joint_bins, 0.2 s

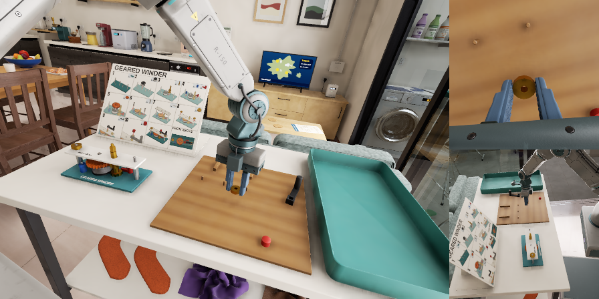R joints 4 41 -24 102 23 42 -38, 545 -192 58, 0 0 -100, -4 -100 0, 27. Torso joints 526. Camera 100 -329 406, 82 33 -46, 42 -90 10

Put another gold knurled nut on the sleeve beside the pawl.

127 115 143 138 109 126 77 36 127
